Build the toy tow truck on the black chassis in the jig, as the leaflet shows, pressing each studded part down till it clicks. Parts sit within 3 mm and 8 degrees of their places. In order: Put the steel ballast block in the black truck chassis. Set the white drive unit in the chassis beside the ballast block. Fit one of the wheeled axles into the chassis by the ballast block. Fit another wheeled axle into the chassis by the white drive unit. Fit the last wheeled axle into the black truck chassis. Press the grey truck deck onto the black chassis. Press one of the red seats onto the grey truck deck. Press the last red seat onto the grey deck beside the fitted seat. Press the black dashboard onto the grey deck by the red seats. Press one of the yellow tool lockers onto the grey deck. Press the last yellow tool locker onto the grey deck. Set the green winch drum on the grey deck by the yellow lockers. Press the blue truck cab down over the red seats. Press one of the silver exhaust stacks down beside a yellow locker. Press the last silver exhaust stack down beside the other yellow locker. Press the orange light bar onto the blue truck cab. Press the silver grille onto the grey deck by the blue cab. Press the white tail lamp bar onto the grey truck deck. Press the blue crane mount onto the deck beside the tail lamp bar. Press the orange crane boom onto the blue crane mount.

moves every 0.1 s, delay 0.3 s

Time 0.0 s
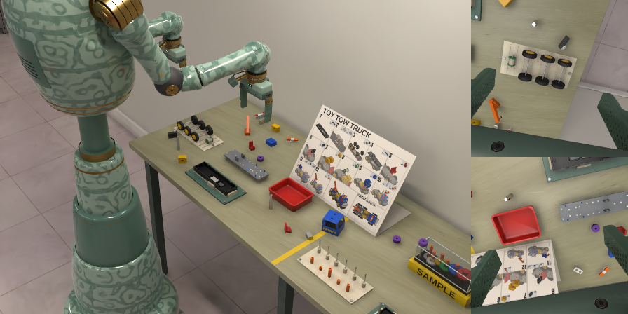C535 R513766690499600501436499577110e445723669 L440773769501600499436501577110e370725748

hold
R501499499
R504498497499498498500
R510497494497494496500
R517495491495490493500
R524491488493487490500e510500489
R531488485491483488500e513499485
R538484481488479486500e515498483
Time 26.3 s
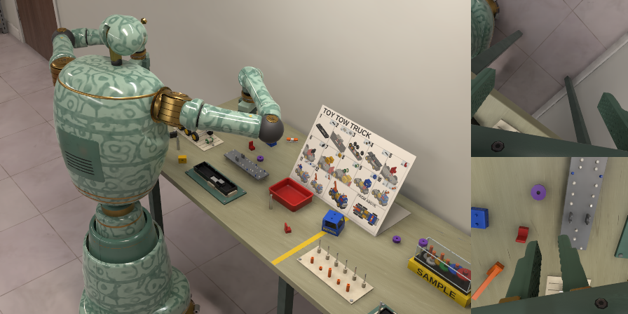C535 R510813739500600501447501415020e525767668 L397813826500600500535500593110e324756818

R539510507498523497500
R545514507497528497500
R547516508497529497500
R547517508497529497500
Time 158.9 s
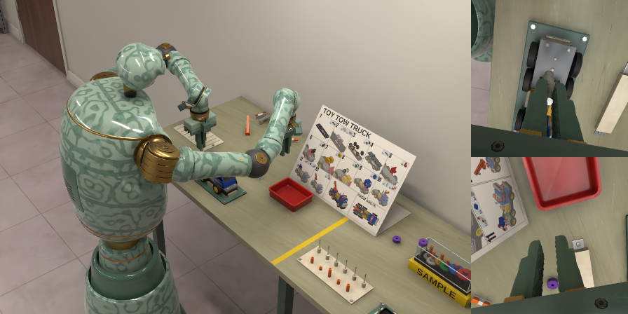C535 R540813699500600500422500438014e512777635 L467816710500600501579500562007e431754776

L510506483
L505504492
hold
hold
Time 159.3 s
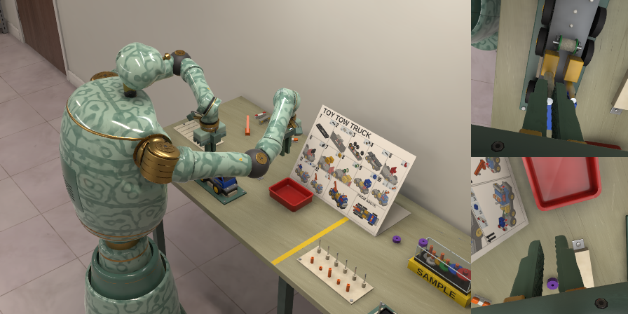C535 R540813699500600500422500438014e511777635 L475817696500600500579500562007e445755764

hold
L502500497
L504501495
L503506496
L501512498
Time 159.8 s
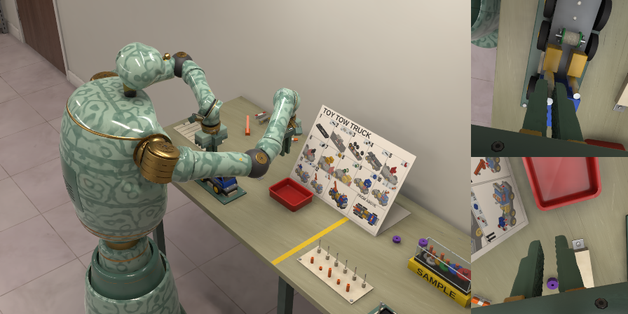C535 R540813699500600500422500438014e511777635 L475818695500600500579500562007e446756762

L499515500
L499515500
L499511500
L499507500
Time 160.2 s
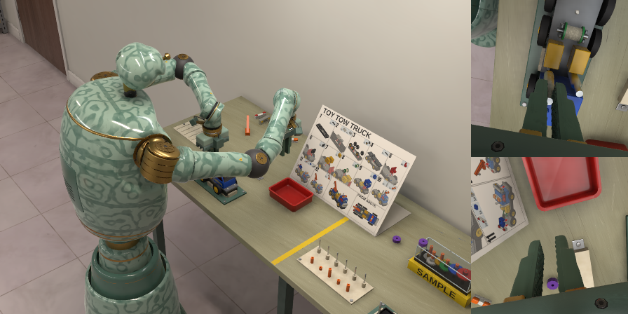C535 R540813699500600500422500438014e511777635 L477821694500600500579500562007e448758760

L500506500
L500507500
L500508500
L500511500
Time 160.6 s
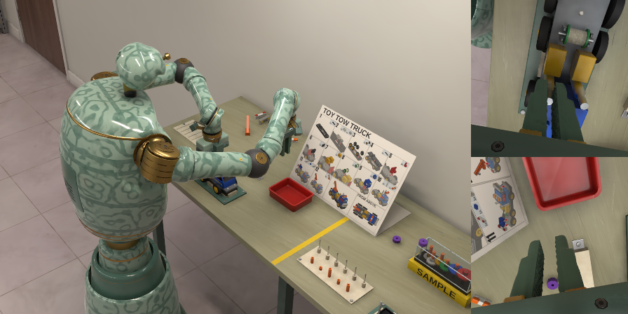C535 R540813699500600500422500438014e511777635 L476826694500600500579500562007e447762760

L500512500
L499514500
L499514501
hold
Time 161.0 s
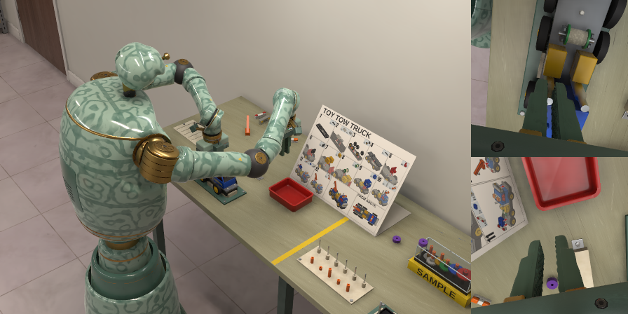C535 R539813699500600500422500438014e511777635 L477827694501600500579500562007e447762760

hold
L499508501
L499503500
L499501500
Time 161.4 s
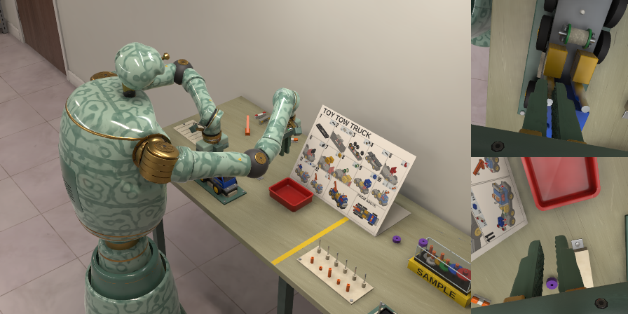C535 R539813699500600500422500438014e511777635 L477827693501600499579499562007e447763760

R500499500 L499501500501500501510
L499501500501500501507
hold
hold
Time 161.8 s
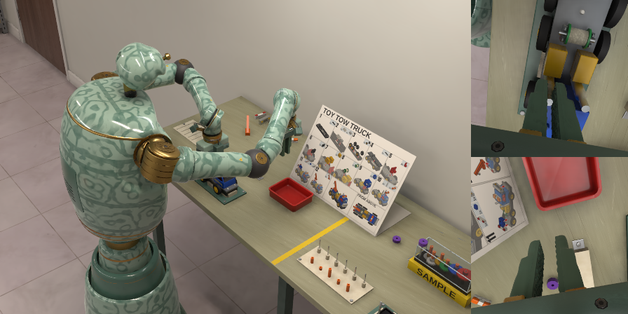C535 R540813699500600500422500438014e512777635 L477827694501600499579500562009e447762760

hold
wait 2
L500489500
L500478501
L502469506e497481506
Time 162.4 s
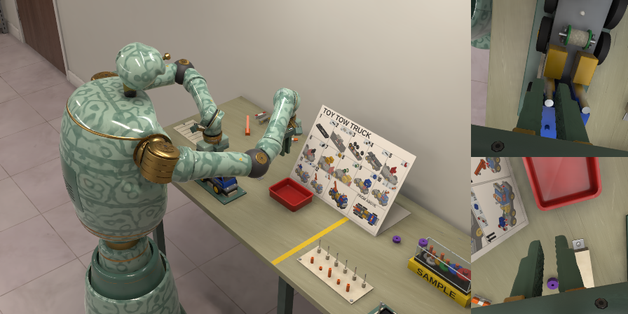C535 R540813699500600500422500438014e511777635 L477827694500600500579500562014e448762760

L504467513
L505477517
L505489518
L503496511
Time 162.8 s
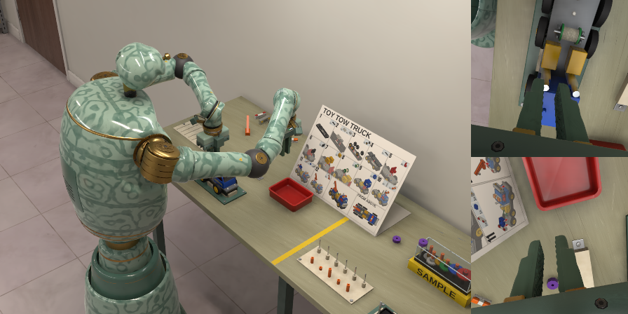C535 R540813699500600500422500438014e511777635 L477818695500600500579500562014e447757761

L502499504
L500500500
hold
hold
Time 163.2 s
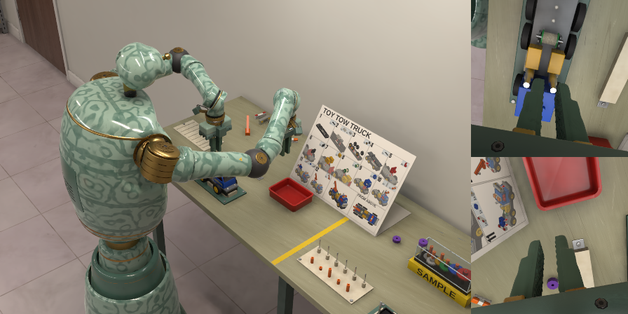C535 R540813699500600500422500438014e511777635 L479813701500600500579500562014e444753765

hold
hold
L499500499
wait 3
B500501496
B502505486
B504510472
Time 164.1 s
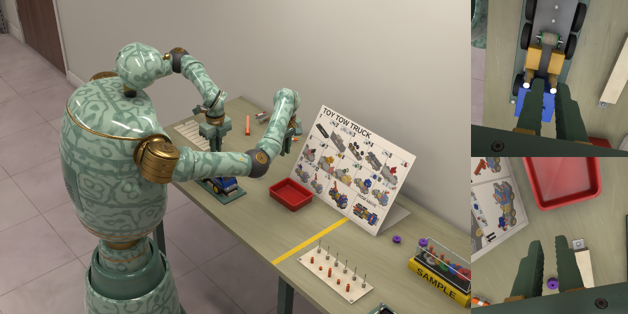C535 R540813699500600500422500438014e511777635 L479813701500600500579500562014e444753765

B506515458
B507519445
B509522434
B510524429
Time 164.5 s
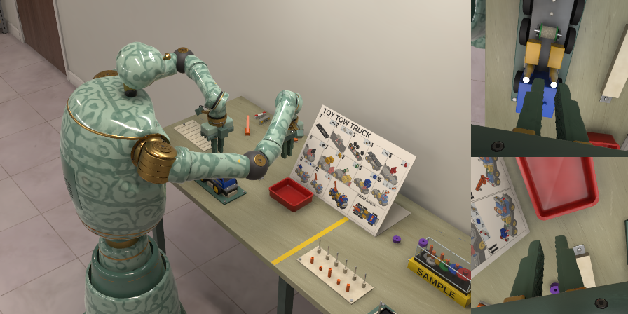C535 R542813694500600500418500442014e511777632 L481813699500600500582500557014e448753765

B511526426
B510526427
B510524430
B509521437
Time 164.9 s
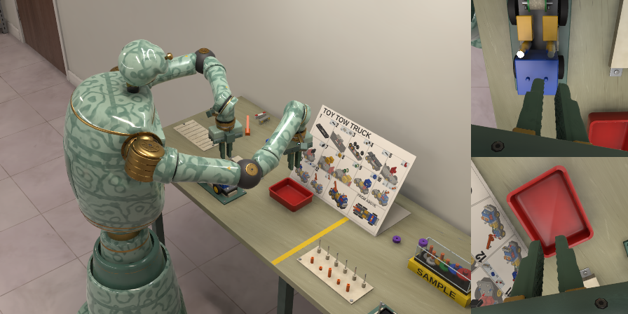C535 R547813675500600500409500459014e505777622 L489813692500600500591500540014e468753763

B507518447
B505514459
B504509474
B502504489
